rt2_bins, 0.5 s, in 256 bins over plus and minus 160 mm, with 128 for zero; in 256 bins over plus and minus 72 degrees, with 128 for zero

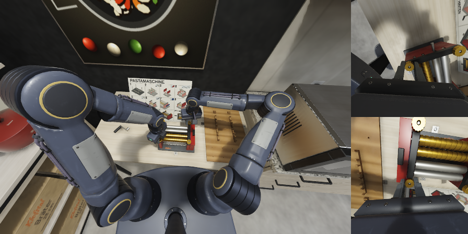R 430 -115 973, 0 1 -100, -8 100 1, 24. L 330 70 973, 0 1 -100, 84 -54 0, 23. Base. Head -3 55. Camera 45 -5 1595, 57 -3 -82, -6 -100 0

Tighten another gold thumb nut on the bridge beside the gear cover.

0 128 127 128 128 129 22 212 128 128 128 127 128 29 214 128 128 128 128 128
